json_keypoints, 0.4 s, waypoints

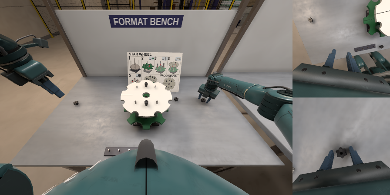R 613 -426 21, 15 -14 -98, -69 -72 0, 48. L 374 327 310, 13 -7 -99, -42 -91 0, 34. Base. Head 0 45. Camera 111 0 545, 71 0 -71, 0 -100 0
{"right": {"points": [594.8, -409.0, 138.9, 636.2, -401.4, 21.5, 589.4, -450.5, 21.4]}, "left": {"points": [357.9, 335.0, 428.2, 362.3, 302.7, 309.6, 385.0, 351.6, 309.4]}, "base": [0.0, 0.0, 0.000], "head": [0.000, 0.785]}

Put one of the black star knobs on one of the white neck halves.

{"right": {"points": [594.8, -409.1, 139.1, 619.8, -418.8, 21.7, 605.9, -433.4, 21.7]}, "base": [0.2, 0.1, 0.000], "head": [-0.001, 0.782]}
